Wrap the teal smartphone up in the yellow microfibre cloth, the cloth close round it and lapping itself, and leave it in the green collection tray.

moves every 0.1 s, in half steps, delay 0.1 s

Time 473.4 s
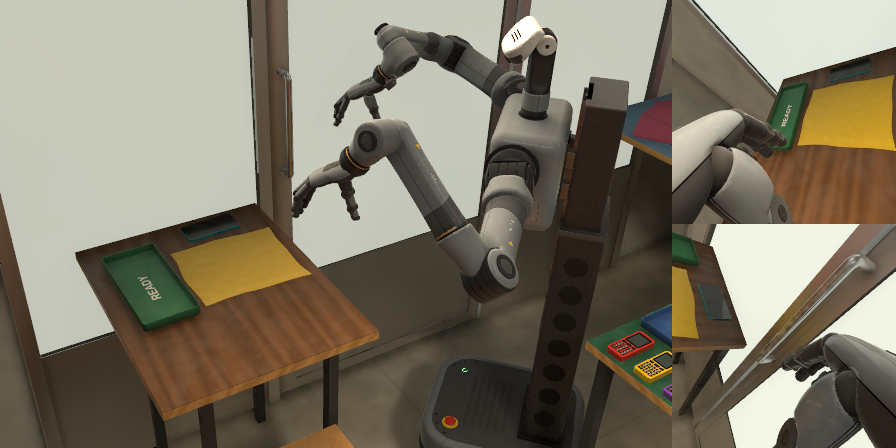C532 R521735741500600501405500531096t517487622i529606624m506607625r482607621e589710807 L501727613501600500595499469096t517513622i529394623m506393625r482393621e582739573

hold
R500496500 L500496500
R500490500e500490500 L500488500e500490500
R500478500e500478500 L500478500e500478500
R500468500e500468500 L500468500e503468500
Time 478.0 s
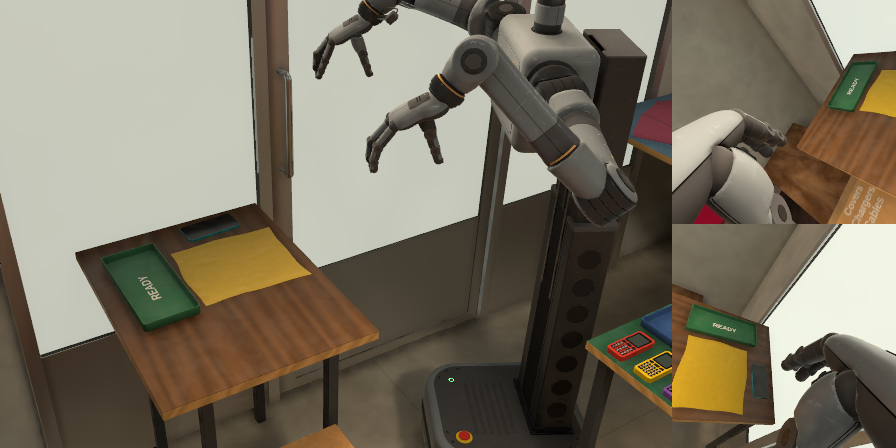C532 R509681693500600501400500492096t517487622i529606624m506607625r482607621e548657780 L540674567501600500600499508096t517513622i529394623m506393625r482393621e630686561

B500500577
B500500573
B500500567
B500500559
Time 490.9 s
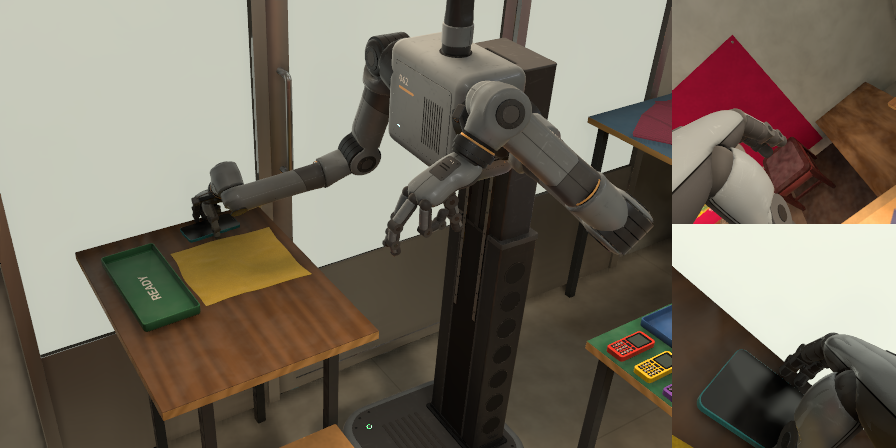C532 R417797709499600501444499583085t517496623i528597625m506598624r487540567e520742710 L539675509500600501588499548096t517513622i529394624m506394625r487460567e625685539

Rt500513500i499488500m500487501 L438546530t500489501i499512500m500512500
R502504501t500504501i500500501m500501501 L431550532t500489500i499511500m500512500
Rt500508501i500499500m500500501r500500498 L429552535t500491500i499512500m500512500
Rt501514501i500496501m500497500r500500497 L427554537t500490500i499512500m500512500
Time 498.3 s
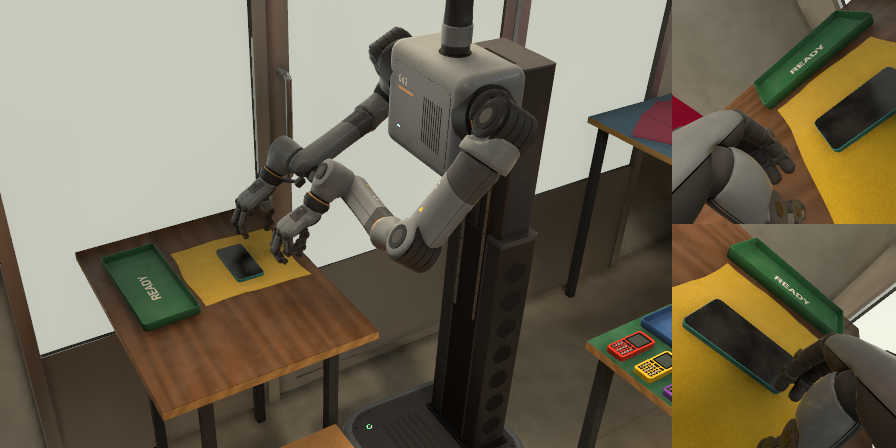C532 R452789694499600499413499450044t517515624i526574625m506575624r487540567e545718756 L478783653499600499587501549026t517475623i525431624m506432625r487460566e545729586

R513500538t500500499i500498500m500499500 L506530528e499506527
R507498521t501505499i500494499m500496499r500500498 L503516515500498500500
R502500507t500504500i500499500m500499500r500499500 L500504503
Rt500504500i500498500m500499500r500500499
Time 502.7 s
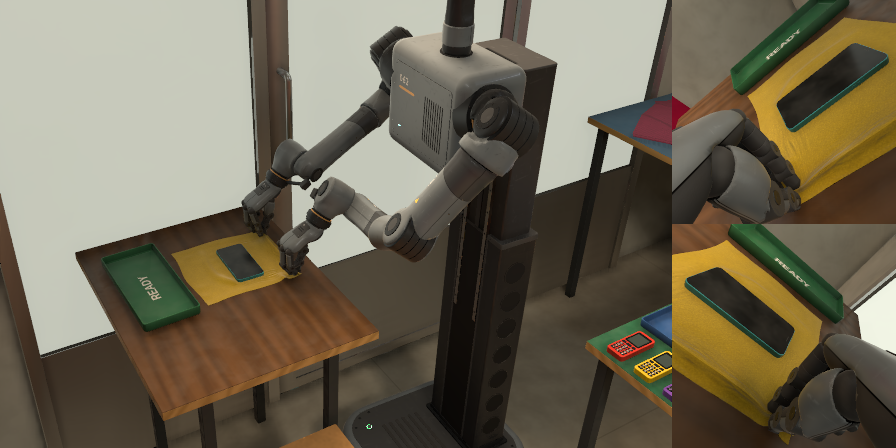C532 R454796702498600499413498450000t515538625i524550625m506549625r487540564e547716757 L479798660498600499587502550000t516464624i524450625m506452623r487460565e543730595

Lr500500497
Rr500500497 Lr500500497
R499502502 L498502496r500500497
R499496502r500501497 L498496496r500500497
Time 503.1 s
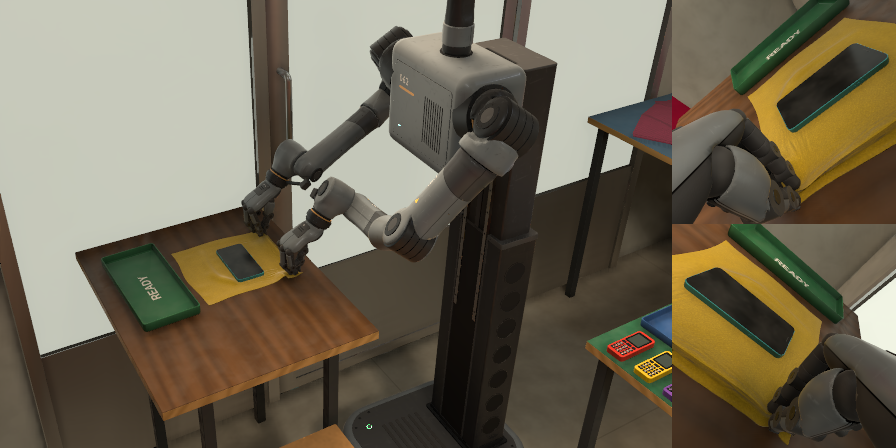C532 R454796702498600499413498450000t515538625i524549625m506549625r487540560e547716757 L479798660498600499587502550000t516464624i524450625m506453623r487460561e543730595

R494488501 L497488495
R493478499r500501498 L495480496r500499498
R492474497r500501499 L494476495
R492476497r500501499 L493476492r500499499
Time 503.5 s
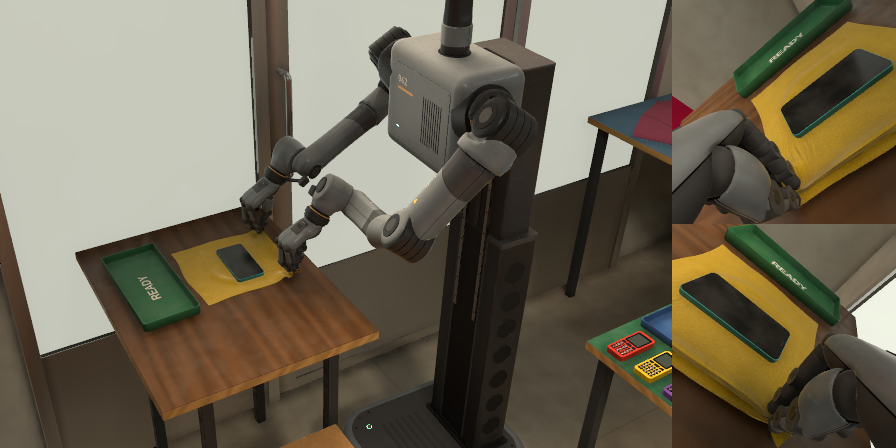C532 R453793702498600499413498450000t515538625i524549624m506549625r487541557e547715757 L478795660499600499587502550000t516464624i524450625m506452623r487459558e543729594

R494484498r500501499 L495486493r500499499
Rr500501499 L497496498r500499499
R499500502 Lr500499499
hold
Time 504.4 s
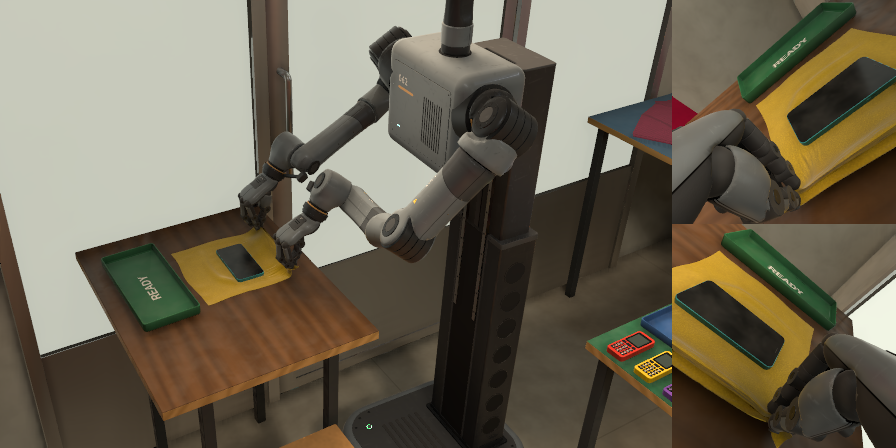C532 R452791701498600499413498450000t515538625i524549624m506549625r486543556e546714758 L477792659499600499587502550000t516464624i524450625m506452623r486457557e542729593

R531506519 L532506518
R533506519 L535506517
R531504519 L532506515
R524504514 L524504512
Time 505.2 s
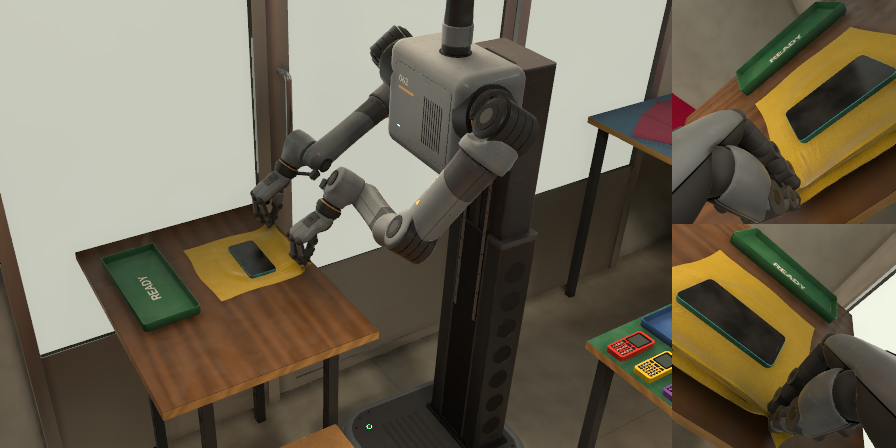C532 R459791705498600499413498450000t515538625i524549624m506549625r486543556e552710760 L484792663498600499587502550000t516464624i524450625m506452623r486457557e544730594

R452466474 L451466471e478480480
R448470472 L448470469
R445482469 L444482468
R444494468 L442494467
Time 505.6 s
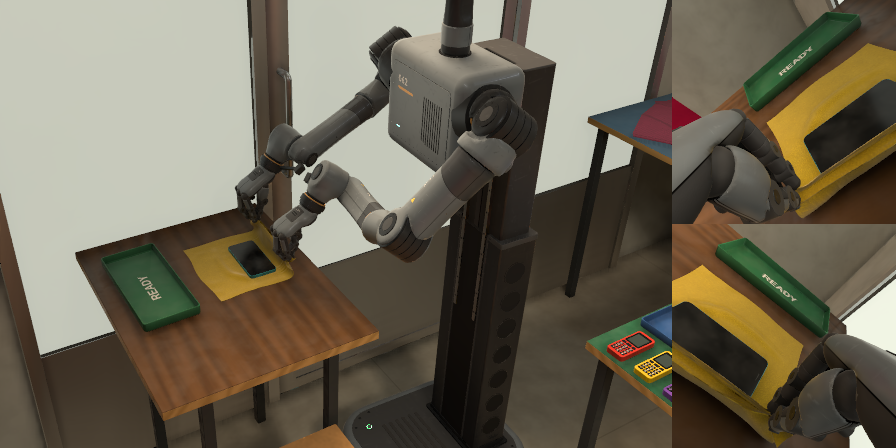C532 R449784700498600499413498450000t515538625i524549624m506549625r486543556e543712760 L474785657499600499587502550000t516464624i524450625m506452623r486457557e540727590

R444506468 L442506467
R445518469 L444518468e484484498
R454530474 L453532473e483484502
R466538478 L463542478e479480504
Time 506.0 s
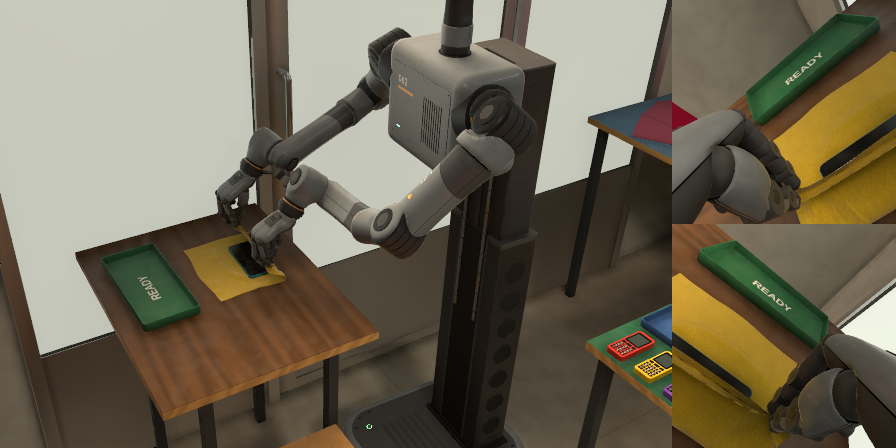C532 R437785693498600499413498450000t515538625i524549624m506549625r486543556e531718755 L462786650499600499587501550000t516464624i524450625m506452623r486457557e536723590

R478538485 L476540486e479478504
R486532492 L486534492e481480505
R492518497 L492522497e488486503
Le496494499
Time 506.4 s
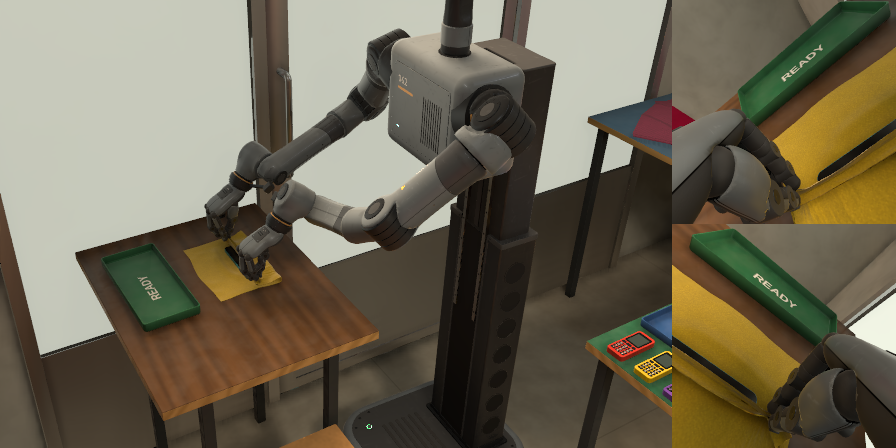C532 R431793689498600499413498450000t515538625i524549624m506549625r486543556e526723750 L456794647499600499587502550000t516464624i524450625m506452623r486457557e532719591

hold
hold
R497498498 L497498498
R492498497t504525489i499492496m500492494r500499502 L492498494t503477491i499508496m500505496r500500501e492488497
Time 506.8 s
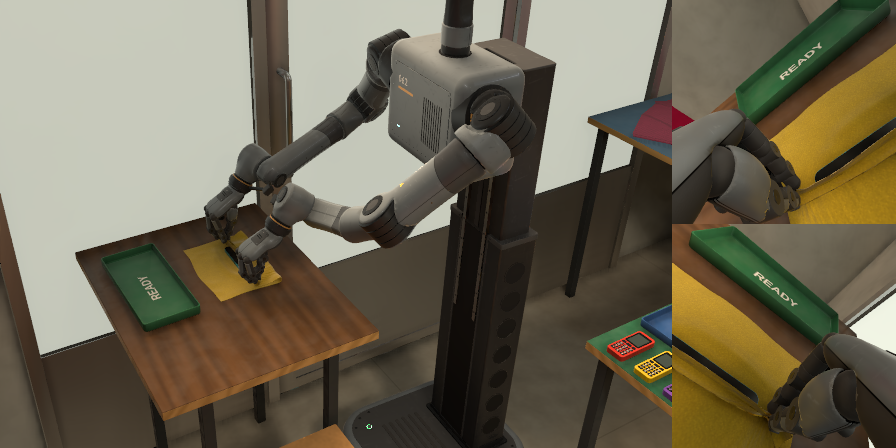C532 R431793689498600499413498450000t515538625i524549624m506549625r486543556e526724750 L455795647499600499587502550000t516464624i524450625m506452623r486457557e531719591

R489494494t503507496i500505500m500506498r500498506 L489494494t502493497i500495500m500492500r500501505e487480494
R488490493t502489499i501515501m500512498r500499507 L488490493t501508499i501486501m500483501r500502507e486480492
R488484493t501486499i502518500m500517500r500500507 L491484493t501512499i502484500r500501506e490486490
R488478493t501484500i502516499m500516501r500499505 L489478494t500515501i501487500m500486501r500501505
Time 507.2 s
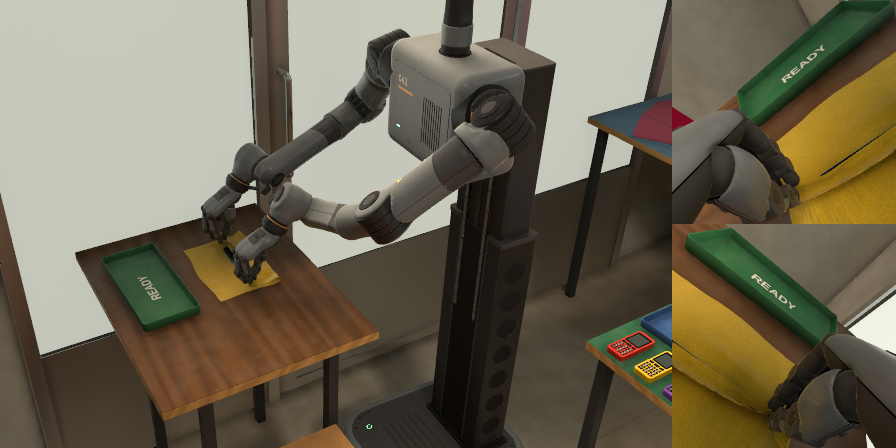C532 R429792688498600499413498450000t516539623i524554625m506554623r487541561e524724749 L453794645499600499587502550000t517461623i524445625m506445623r487459561e529716591

R486476492t500493500i501508500m500509501 L486476492t500507501m500493501r500501504
R479478488i500502500r500499502 L479478488
R465488480t500501500 L467488481m500499500r500500501
R452500474501500498500m500499500 L454502474501502498500e485478506
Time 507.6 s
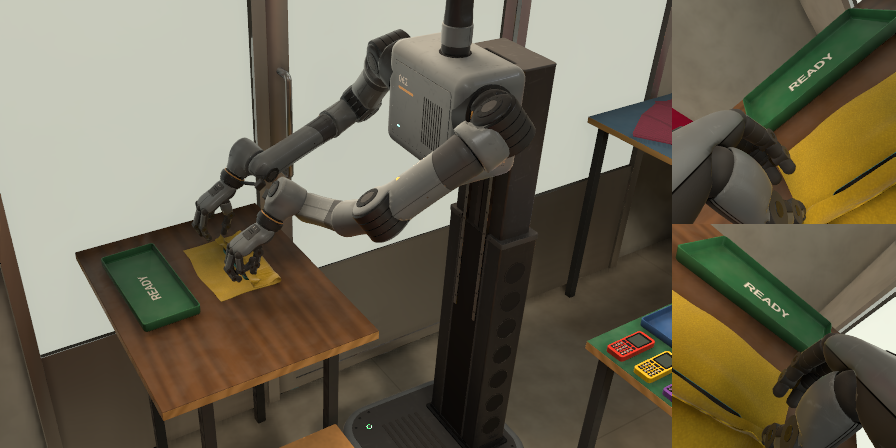C532 R425787686498600499413498450028t517525624i526569625m506569624r487540566e520723749 L450789643499600499587502550026t517475624i525432625m506432625r487460566e527713589

R445508469 L450510470e478470511
R445508469 L448508469e483478518
R456508475 L456506475e492492519
R468504482500500500500 L468504482e496496517
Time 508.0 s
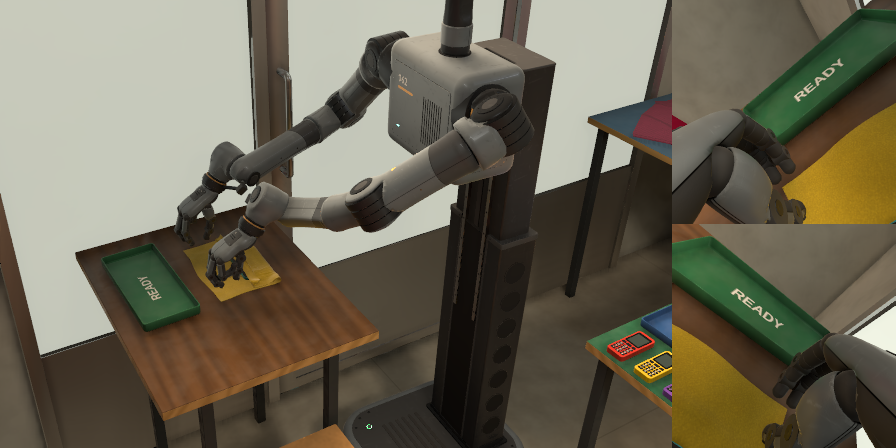C532 R414788680499600500413499450026t517526624i525568625m506568624r487540567e510725741 L439791637500600499587501549026t517475624i525432625m506432625r487460567e524709592

R483502492 L485500490
hold
hold
hold
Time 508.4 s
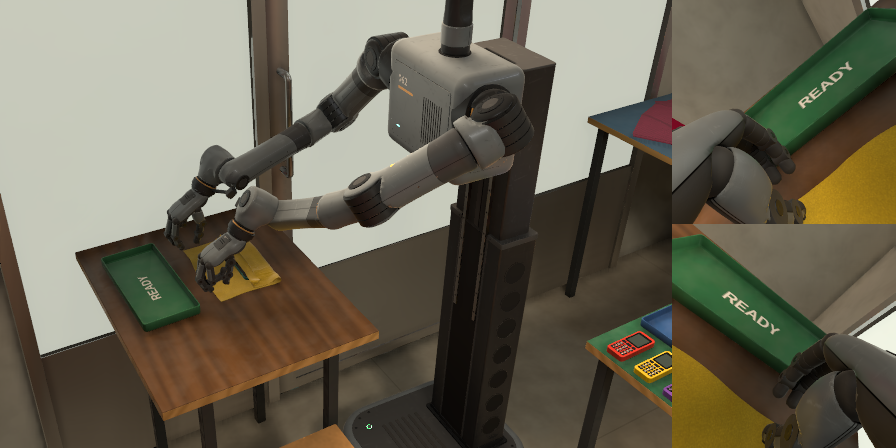C532 R410789678499600500413499450026t517526624i525568625m506568624r487540567e506725738 L435791635500600499587501549026t517475624i525432625m506432625r487460567e523708594

R512510507 L514510508
R522520515 L523520516
R518526512 L520526513
R508526503 L509530505
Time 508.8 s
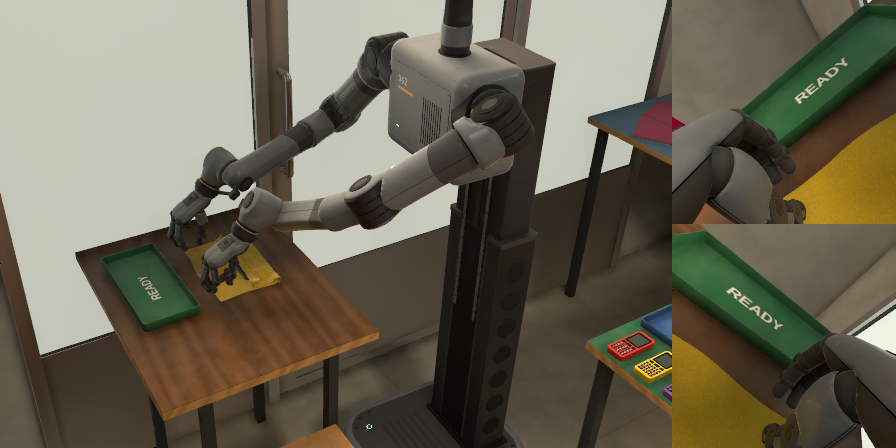C532 R412791679499600500413499450026t517526624i525568625m506568624r487540567e508726739 L437793636499600499587501549026t517475624i525432625m506432625r487460567e524710594

R501528498 L501530498501498498500
R500524497 L498524499
R500514500 L500514500500500500500
hold
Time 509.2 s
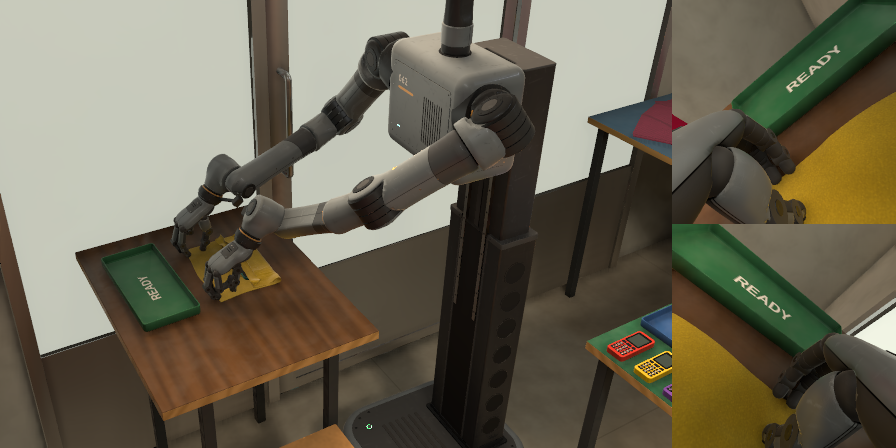C532 R413796680499600500413499450025t517525624i525567624m506568624r487540567e509727737 L438798637500600500587500550026t517475624i525432625m506432624r487460567e525712598

hold
hold
Rt500499500
Rt500504500i500496500m500496500 Lt500495500i500505500m500505500
R503506502 L502510501
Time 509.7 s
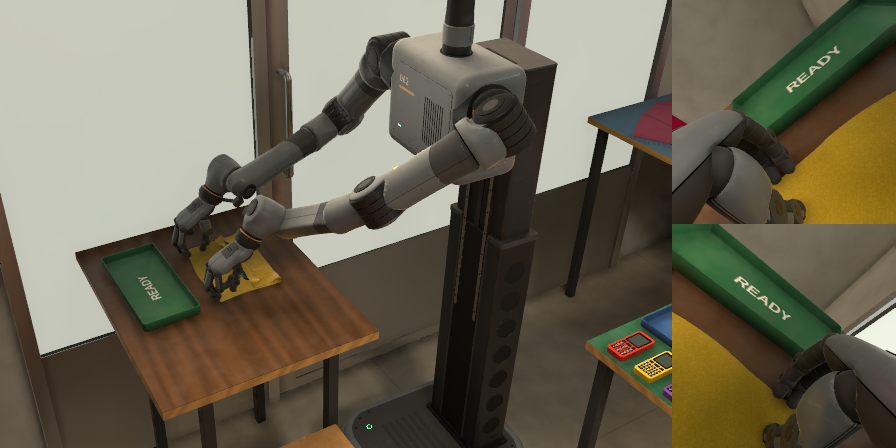C532 R413796680498600500413498450025t517526623i525568625m506568624r487540567e509727737 L439798637499600500587501550026t517474624i525432625m506432624r487460567e525712598

R505506504i500495500m500495500 L504510501t500494500i499505500m500505500
R503506505t500504500i500495500m500495500 L506510502t500494500i499505500m500505500
R505506504t500504500i500495500 L504510501t501494500i500505500m500505500
R506506505t500504500i500495500m500495500 L506510499t501494500i499506500m500505500
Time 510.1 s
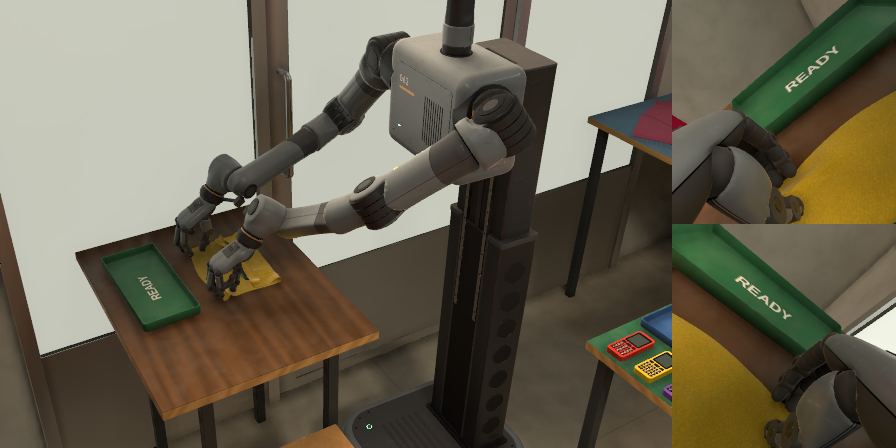C532 R414796680498600500413498450016t517530623i525563625m506562624r487540567e509727738 L439798638499600500587501550016t516470624i525437625m506438624r487460567e526712598

Rt500504500i499494500m500495500 L506510499t501493500i499506500m500505500
R503506505t500504500i499494500m500495500 L504510501t500493499i499506499m500505500
R505506507t500504500i499494500m500495500 L504510501t500493499i499506499m500505500
R505508507t500505500i499493499m500495500 L506510499t501493499i499506500m500505500
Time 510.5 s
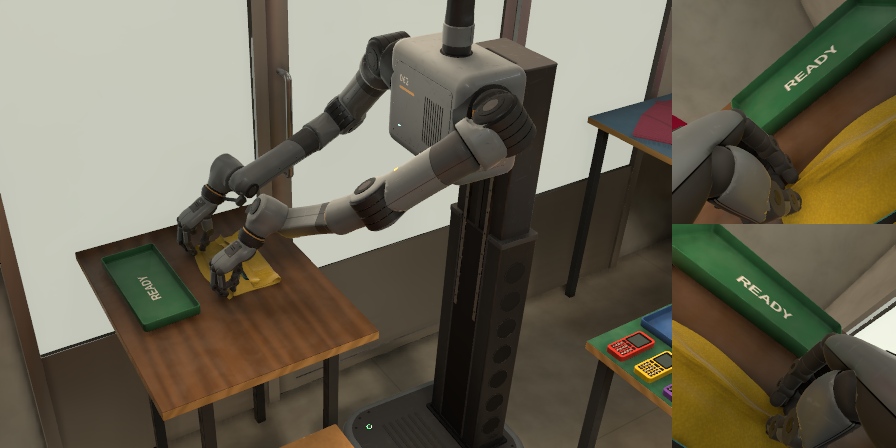C532 R415796681498600499413498450006t517534624i524557625m506556625r487540567e510727739 L440798639499600500587501549004t516465624i524444625m506444625r487460567e526712597

Rt500505500i499493499m500495500 Lm500505500
Rt500505500i499493499m500495500 Lt501499500i500505500m500505500
Rt500505500m500495500 Lt501496499i500503499m500501499
Rt500506500 Lt501486496i499508497m500505497r500500499
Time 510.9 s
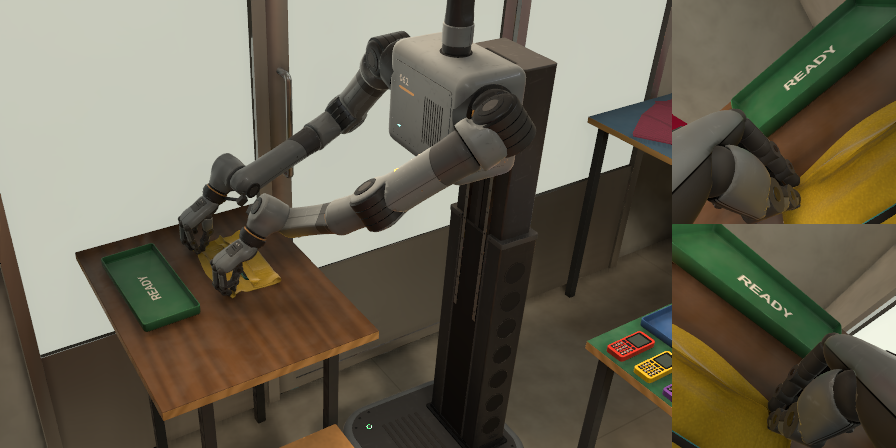C532 R415796681498600499413498450000t517539624i524551625m506551625r487540567e511727739 L441798639499600500587501549000t516463625i524447626m506449625r487460567e526713597

R500508503t500507499 Lt503476491i499512495m500509495r500500497
R500508503t500508497i500496498m500497498 Lt504469487i499516493m500513493
Rt502518493i499490496m500492496r500500497 Lr500500497
Rt503527488i499485494m500488493 Lr500500497
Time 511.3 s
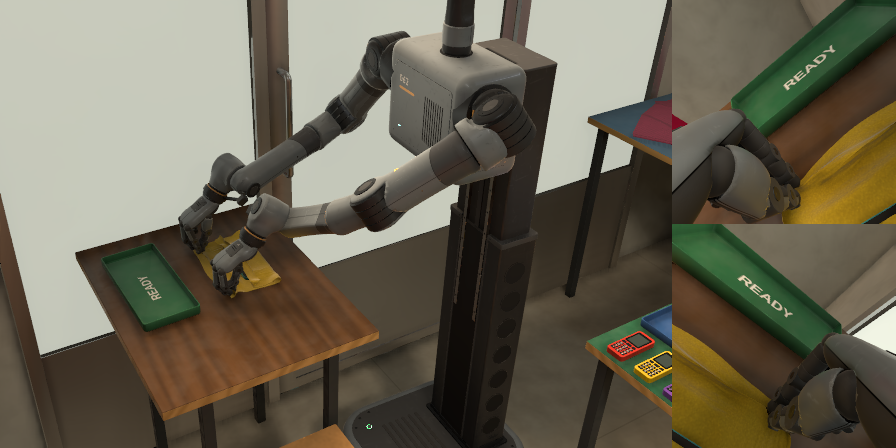C532 R415796681499600500413499450000t517540625i524550625m506548625r487540567e511727739 L441798639499600500587501549000t516462624i524449625m506450624r487460564e526713597

R500504503t504529487i499485493m500489493r500500497 L501506496r500500497
R500498503r500500497 L501500496r500500497
R500490503r500500497 L502492497r500500497
R502482504r500500497 L504484498
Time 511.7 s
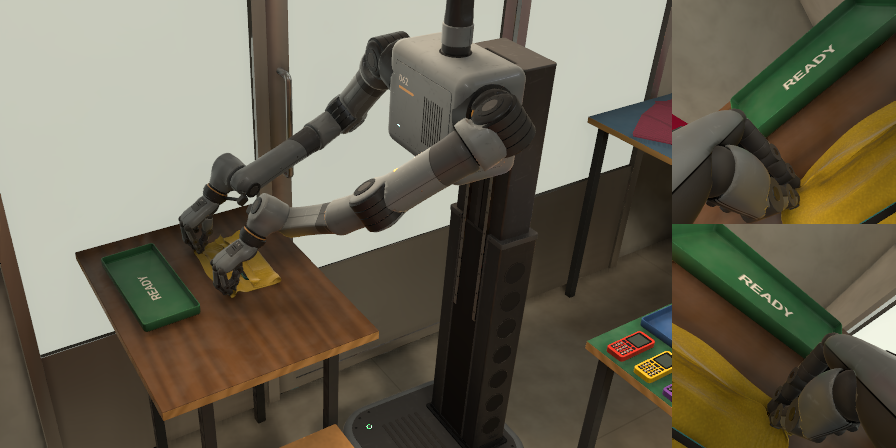C532 R416796681499600500413499450000t516542624i524550625m506544623r487540563e511727740 L441798639500600500587500550000t515462624i524450625m506450624r487460561e526713596

R508476503r500500497 L508476503r500499498e492486481
R509472505 L510474503
R508480503i499484493r500501497 L509480505r500499499
R503492502 L503490502r500499499
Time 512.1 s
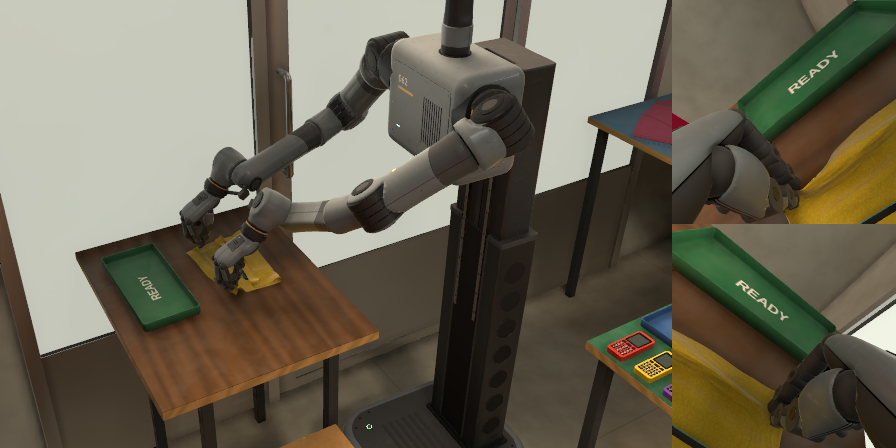C532 R417791682499600500413499450000t516542624i524550625m506544623r487540559e512726742 L443794639499600500587501550000t515462624i524451624m506450624r487459558e525711592

R500498500 Lr500499499
Rt501500500i500501500m500507502r500501501 Lr500499499
Rr500500505
Rr500499506
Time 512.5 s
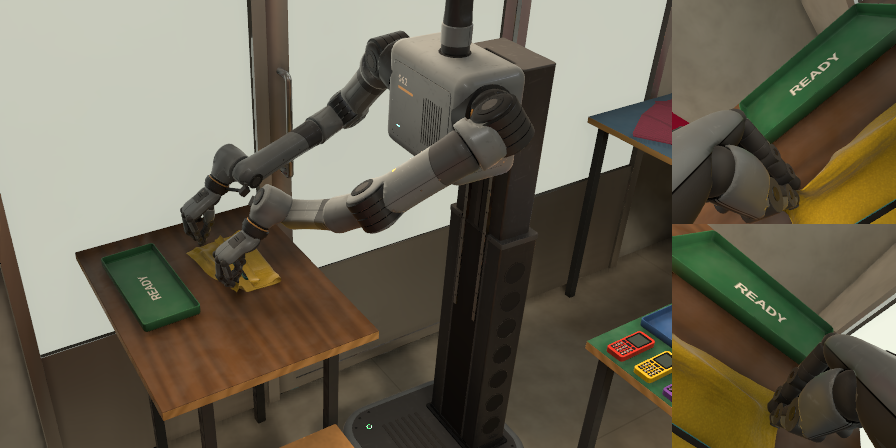C532 R417790682499600500413499450000t517542624i524551625m506546623r487541558e512725743 L443793640500600500587500550000t515462624i524451624m506450624r487458557e524710592

Rt500503498i500498498m500502500r500499506
Rt500504499i500497499r500500502
Rt500503499i500498499
Rt500504499i500497499m500499500r500500499
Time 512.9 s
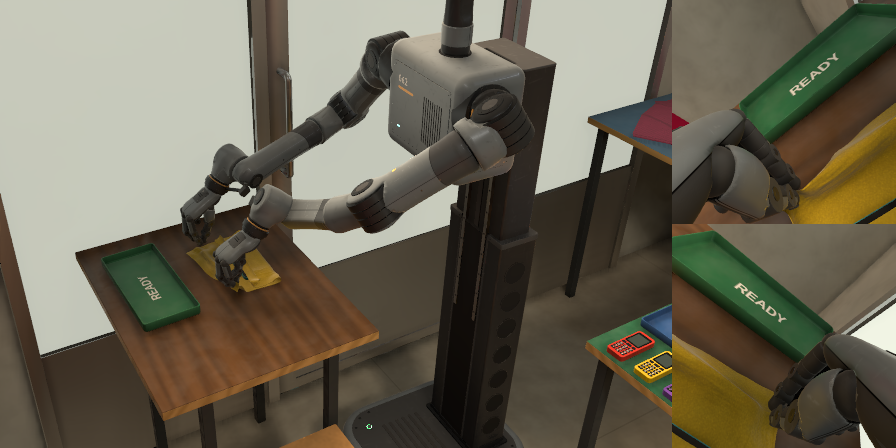C532 R417790682499600500413499450000t517542624i524553625m506550624r487541564e512725743 L443793640500600500587500550000t515462624i524451624m506450624r486457557e524710592

Rt500502499i500498499m500499500r500500499
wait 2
Rt500503499i500497499
Rt500504499
Rr500500499
hold
Rt500503499
Ri500498500
hold
Rt500502499i500498499m500501500r500500501
hold
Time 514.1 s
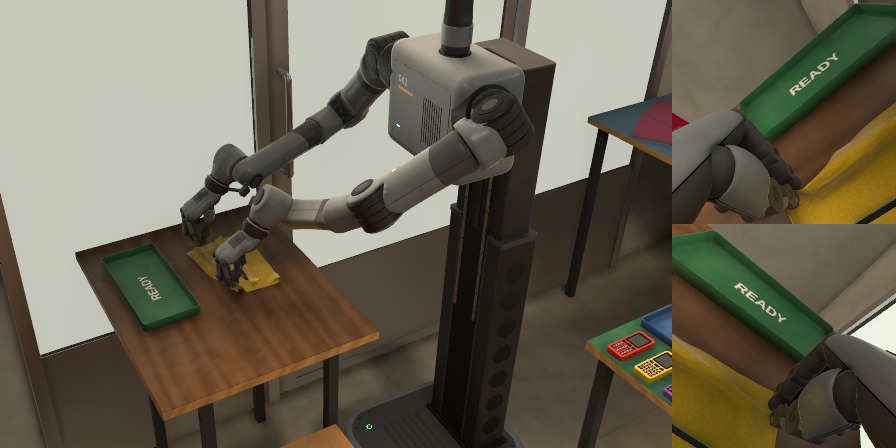C532 R417790682499600500413499450000t516542623i524553625m506550624r487541562e512725743 L443793640500600500587500550000t515462624i524451624m506450624r486457557e525710592

hold
Rt500504499i500498499m500499500
R498500499t500502499m500501500
R495498496t500496500i500504501m500506501r500500501
